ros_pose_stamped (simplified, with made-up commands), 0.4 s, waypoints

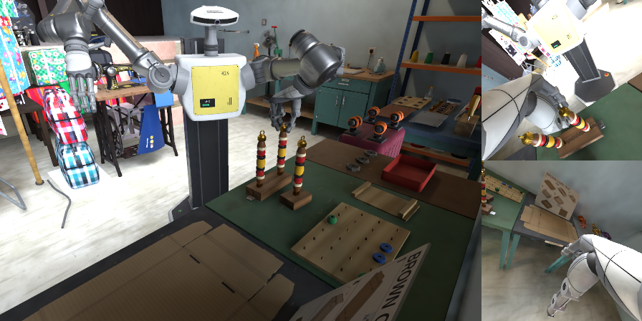R 424 -473 1078, 0 0 -100, 100 0 0, 104, tips 9 -10 133, 25 112 135, 7 113 135, -11 113 131. L 609 85 1003, 0 -1 -100, 89 45 0, 17, tips 16 -34 134, 26 -68 136, 7 -66 135, -11 -47 60. Base. Camera 1363 -344 1305, -84 32 -44, 35 94 1
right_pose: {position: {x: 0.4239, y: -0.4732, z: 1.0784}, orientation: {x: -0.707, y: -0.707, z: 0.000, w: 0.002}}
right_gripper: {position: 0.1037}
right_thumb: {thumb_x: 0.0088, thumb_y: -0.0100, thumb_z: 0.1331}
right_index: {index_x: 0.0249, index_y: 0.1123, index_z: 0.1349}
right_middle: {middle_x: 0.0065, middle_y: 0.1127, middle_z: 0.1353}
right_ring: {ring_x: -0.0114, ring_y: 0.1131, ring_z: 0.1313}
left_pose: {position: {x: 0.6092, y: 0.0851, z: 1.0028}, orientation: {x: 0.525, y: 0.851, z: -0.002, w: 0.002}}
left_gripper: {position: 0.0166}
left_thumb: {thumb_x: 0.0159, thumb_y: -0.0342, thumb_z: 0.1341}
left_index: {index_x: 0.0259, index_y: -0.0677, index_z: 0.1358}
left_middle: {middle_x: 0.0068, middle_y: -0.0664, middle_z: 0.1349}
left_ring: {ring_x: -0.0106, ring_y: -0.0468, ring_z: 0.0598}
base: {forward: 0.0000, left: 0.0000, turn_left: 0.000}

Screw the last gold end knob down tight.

right_pose: {position: {x: 0.4238, y: -0.4731, z: 1.0785}, orientation: {x: -0.707, y: -0.707, z: 0.001, w: 0.002}}
right_thumb: {thumb_x: 0.0088, thumb_y: -0.0099, thumb_z: 0.1331}
left_pose: {position: {x: 0.6084, y: 0.0849, z: 1.0020}, orientation: {x: 0.525, y: 0.851, z: -0.002, w: 0.001}}
left_gripper: {position: 0.0189}
left_thumb: {thumb_x: 0.0159, thumb_y: -0.0331, thumb_z: 0.1342}
left_index: {index_x: 0.0262, index_y: -0.0693, index_z: 0.1357}
left_middle: {middle_x: 0.0068, middle_y: -0.0679, middle_z: 0.1347}
left_ring: {ring_x: -0.0106, ring_y: -0.0468, ring_z: 0.0597}
base: {forward: 0.0001, left: 0.0000, turn_left: 0.000}
